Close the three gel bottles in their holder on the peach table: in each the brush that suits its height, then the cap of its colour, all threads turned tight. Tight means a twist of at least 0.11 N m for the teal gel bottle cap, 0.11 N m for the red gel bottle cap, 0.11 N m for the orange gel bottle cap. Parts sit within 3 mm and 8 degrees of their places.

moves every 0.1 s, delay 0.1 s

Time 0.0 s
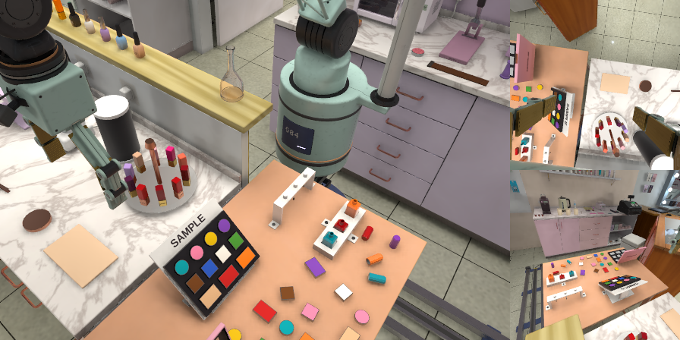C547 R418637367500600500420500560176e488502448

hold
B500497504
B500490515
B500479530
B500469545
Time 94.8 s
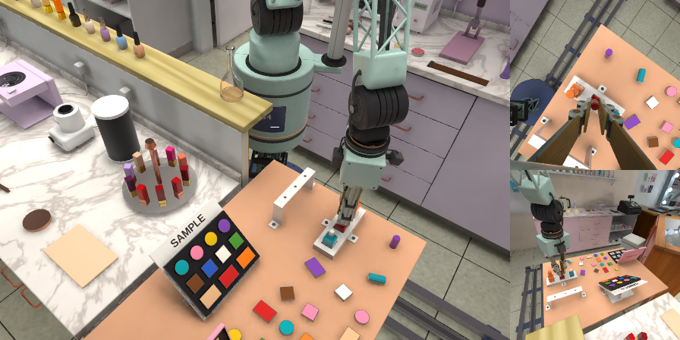C547 R555697396500600500482500402018e540508450

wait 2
R500500500500517500500
R500500500500533500500
R500501500500541500500
R500501500500541500500
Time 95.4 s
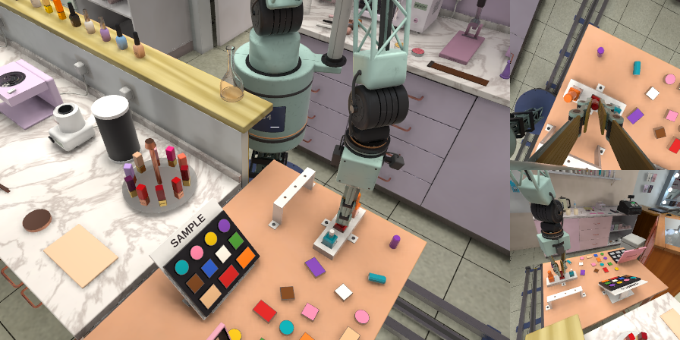C547 R555697396500600500453500412018e540508450

R500501500500541500500
R500502500500541500500
R500502500500541500500
R500502500500541500500
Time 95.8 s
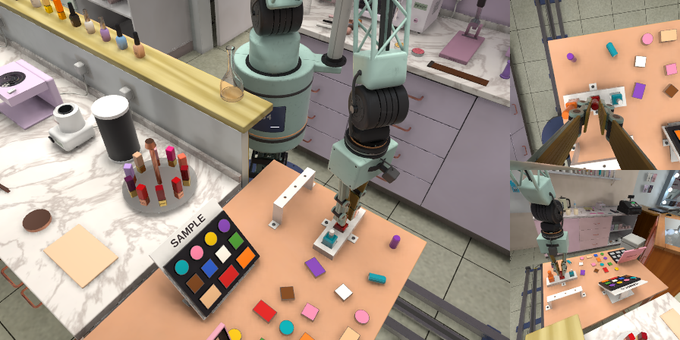C547 R555697396500600500411500454018e540508450

R500502500500541500500
R500502500500541500500
R500502500500541500500
R500502500500541500500
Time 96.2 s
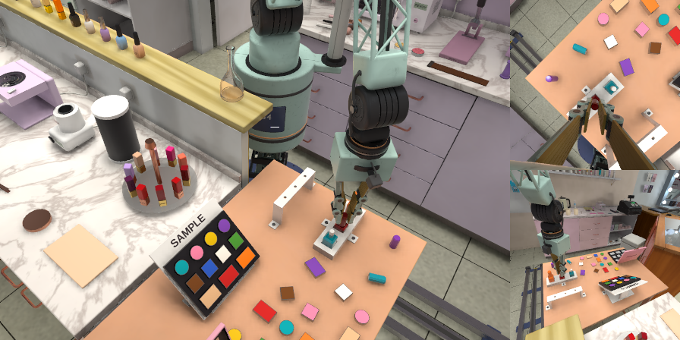C547 R555697396500600500401500512018e540508450

R500502500500541500500
R500502500500541500500
R500502500500541500500
R500502500500541500500
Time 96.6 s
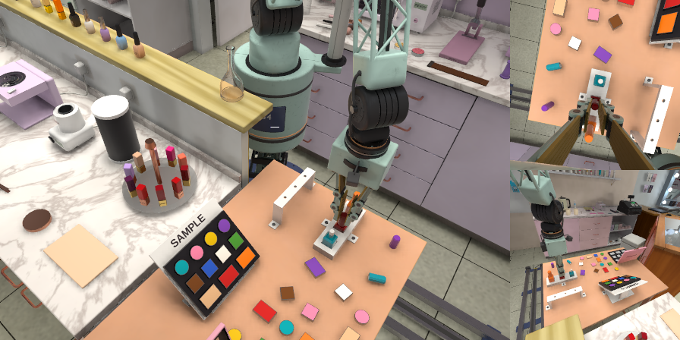C547 R555697396500600500425500566018e540508450

R500502500500541500500
R500502500500541500500
R500502500500542500500
R500502500500542500500
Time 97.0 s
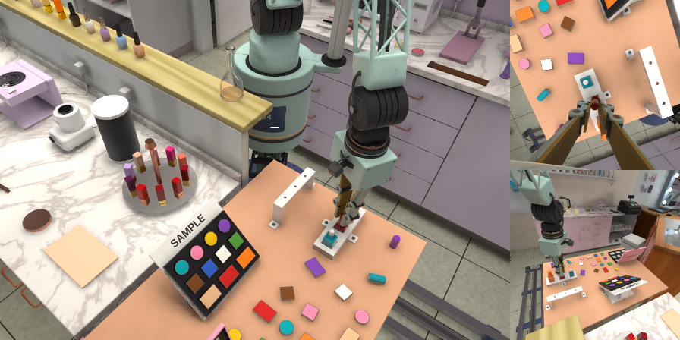C547 R555697396500600500474500597018e540509450

R500501500500542500500
R500501500500542500500
R500501500500543500500
R500501500500542500500
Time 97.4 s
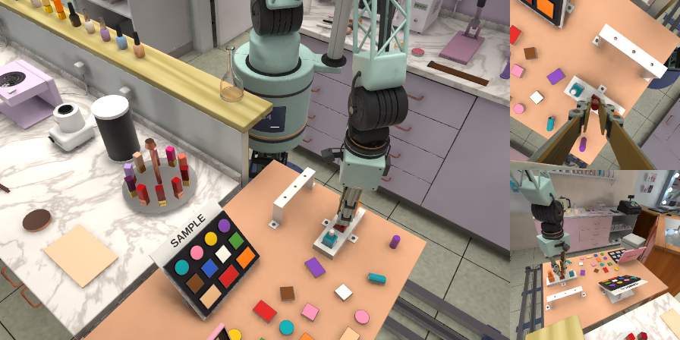C547 R555697396500600500534500594018e540509449

R500501500500542500500
R500501500500542500500
R500501500500542500500
R500501500500530500500
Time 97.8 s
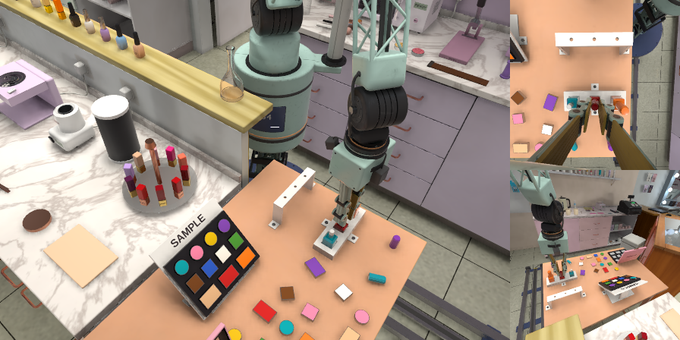C547 R555697396500600500581500559018e540509449

R500501500500514500500
hold
hold
R500501500500500500510
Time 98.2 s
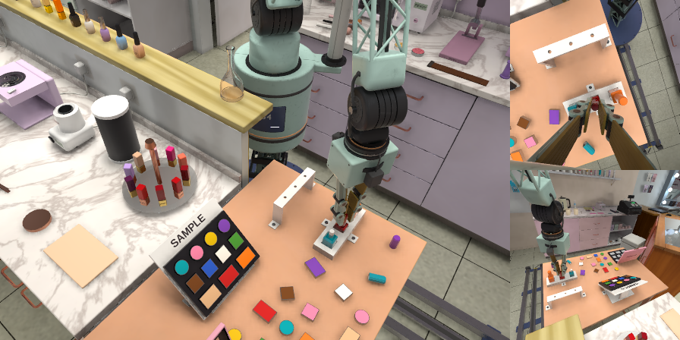C547 R555697396500600500591500542018e540509449

R500501500500500500509
hold
hold
hold
hold
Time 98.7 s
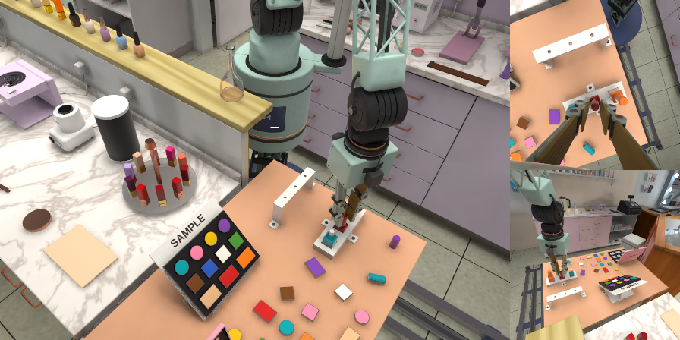C547 R555698396500600500591500542027e540509449

R500499500500483500500
R500500500500465500500
R500500500500457500500
R500500499500457500500
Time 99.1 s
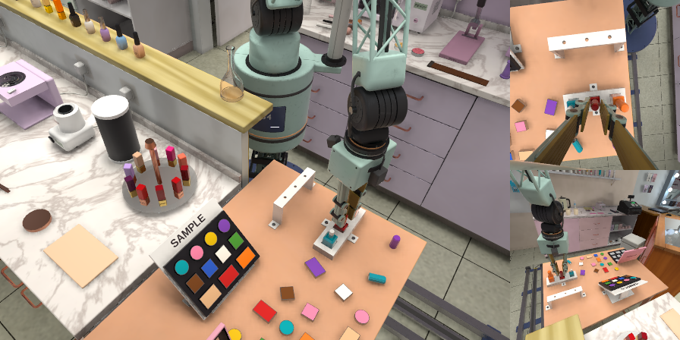C547 R555698396500600500567500574027e540509449

R500500500500457500500
R500500500500457500500
R500500500500457500500
R500500500500457500500
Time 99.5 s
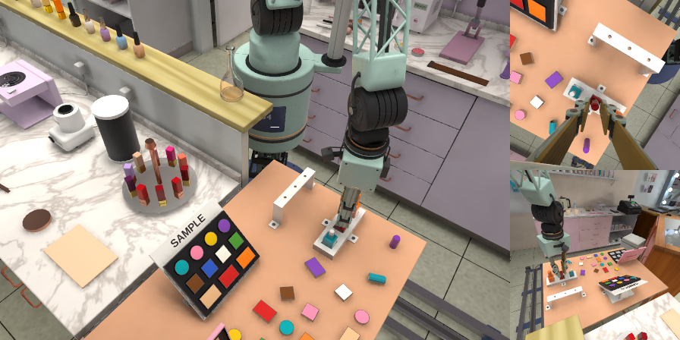C547 R555698396500600500511500599027e540509449

R500500500500457500500
R500500500500457500500
R500500500500457500500
R500500500500457500500
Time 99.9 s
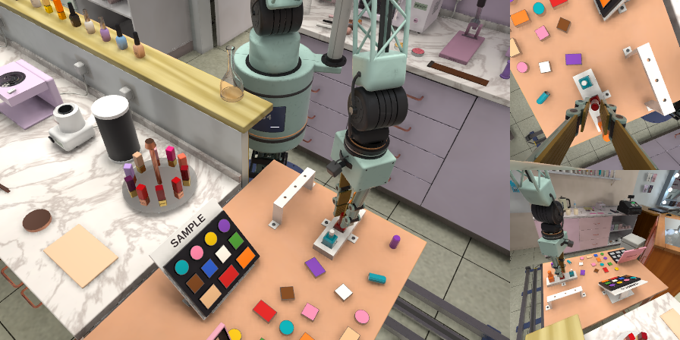C547 R555698396500600500451500587027e540509449

R500500500500457500500
R500500500500457500500
R500500500500457500500
R500500500500457500500
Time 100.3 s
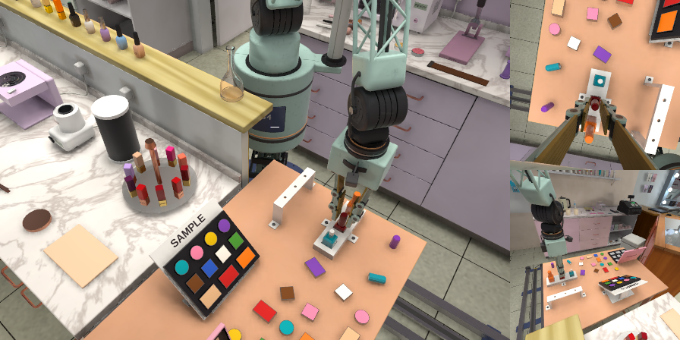C547 R555698396500600500409500541027e540509449

R500500500500457500500
R500500500500458500500
R500500500500457500500
R500500500500457500500
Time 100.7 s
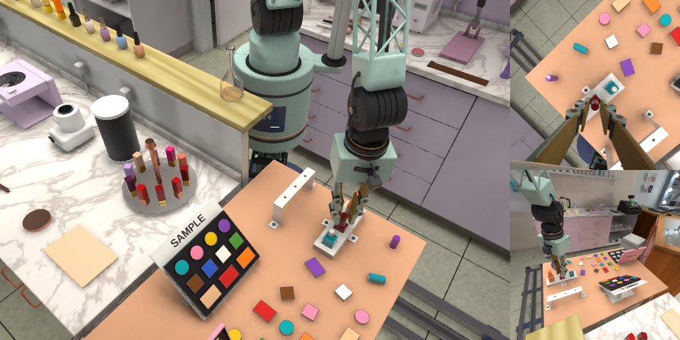C547 R555698396500600500402500480027e540509449

R500500500500457500500
R500500500500460500500
R500497500500474500500
R500493500
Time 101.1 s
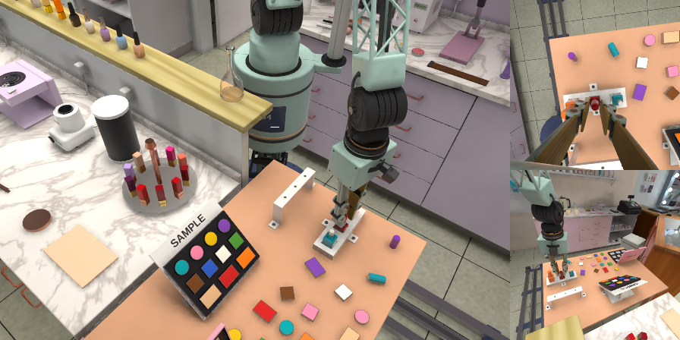C547 R555697396500600500426500433027e540508450

R500487500
R501484498501500501507
R507485490504496504500
R514488480508492508500
